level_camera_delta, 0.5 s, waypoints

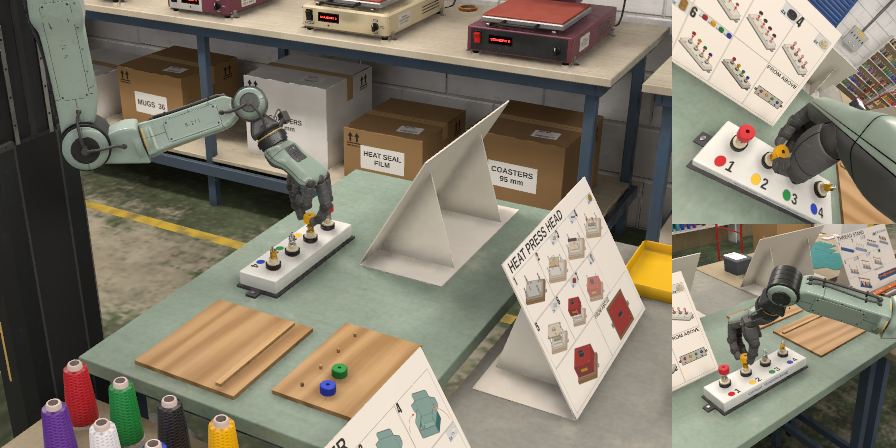R -73 888 1890, 1 100 0, 83 -1 -56, 19, tips 19 38 149, 31 76 150, 8 76 150, -14 52 67. Base. Camera 988, -1 43 90, 100 2 0

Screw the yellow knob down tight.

R501500501500588501485t502512497i499492498m500495498r500500500 B500500500
